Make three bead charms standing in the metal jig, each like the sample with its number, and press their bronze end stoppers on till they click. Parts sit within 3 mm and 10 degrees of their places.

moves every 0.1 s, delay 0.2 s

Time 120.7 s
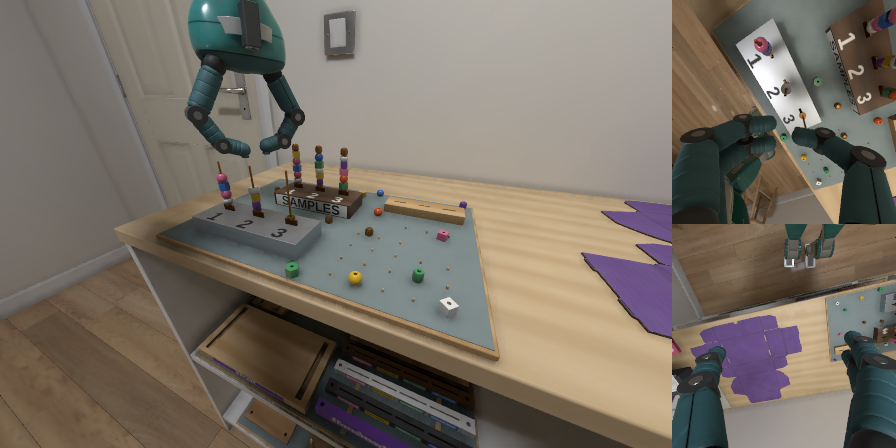C529 R577452258500600500417500555126t500425646i512574647m488574647e618423203 L482515315495600497578506562015t500516629i512485631m488485630e412456322 E534529

L516532475500481500500
L509543486500483500500
L503544493500490499500
L501536498500496499500
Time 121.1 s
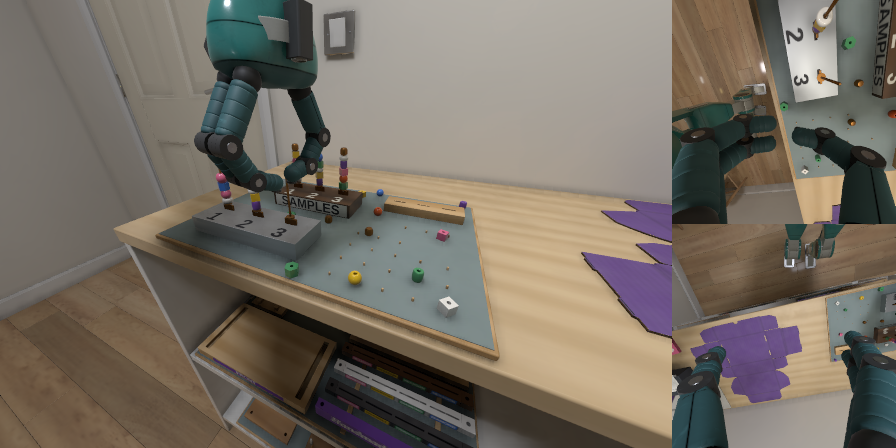C529 R577451258500600500417500555126t500425646i512574647m488574647e618423203 L491525302496600496557505582015t500516629i512485631m488485630e423466328 E534529

L500520500
L500506500
hold
hold
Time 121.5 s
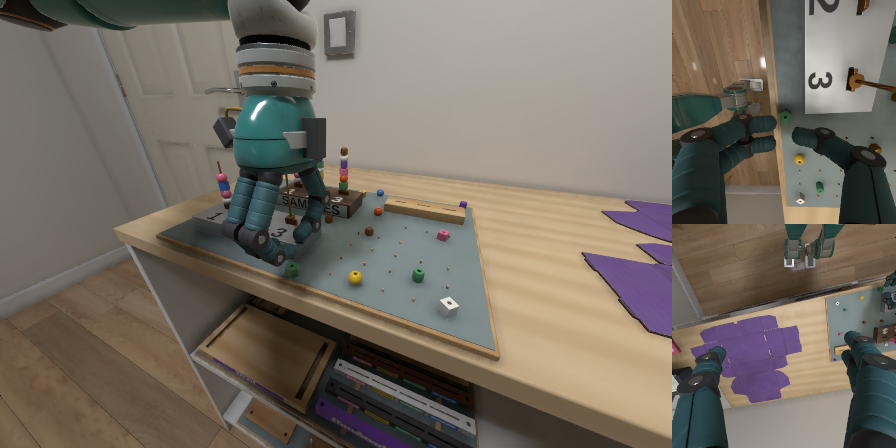C529 R577451258500600500417500555126t500425646i512574647m488574647e618423203 L491537301497600495552505585015t500516629i512485631m488485630e423472328 E534529

L499507501
L498515502
L499519501
L500519501
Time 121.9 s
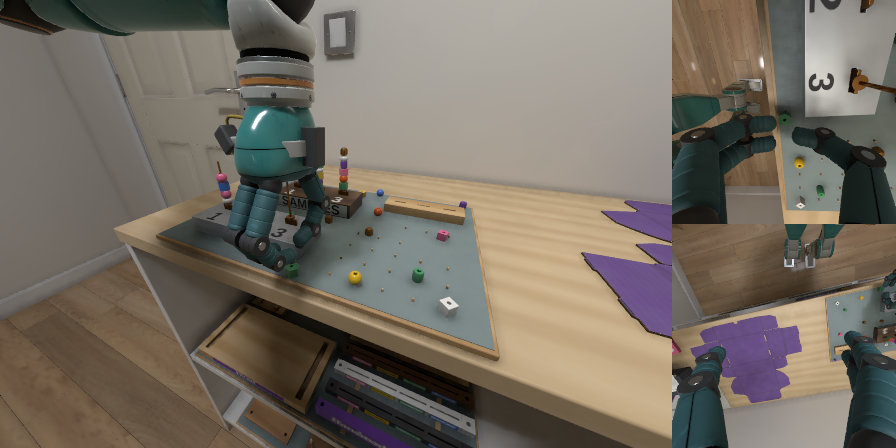C529 R577452258500600500417500555126t500425646i512574647m488574647e618423203 L491541301497600495552505585015t500516629i512485631m488485630e422474327 E534529

L500514501
L500508500
hold
hold
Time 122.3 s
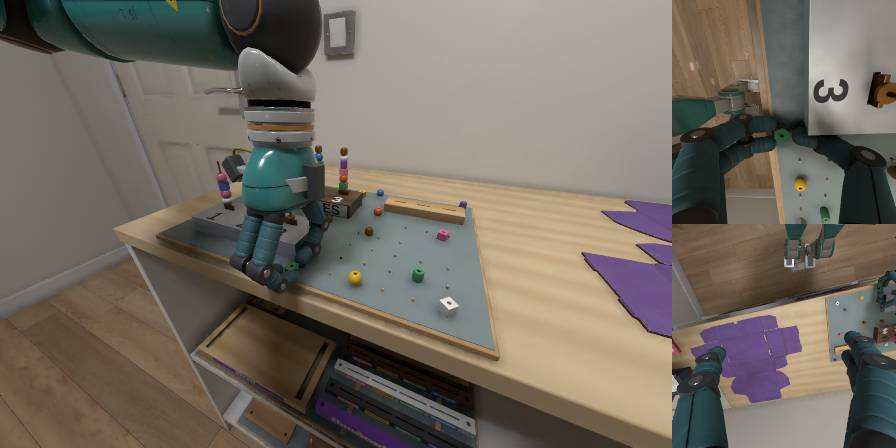C529 R577451258500600500417500555126t500425646i512574647m488574647e618423203 L491547301497600495552505585015t500516629i512485631m488485630e422478327 E534529

Lt500496501i500504500m500504500
Lt500495501i500505500m500505500
Li500505500
Lt500497501i500505500m500505500
Lt500501500i500501499m500501500
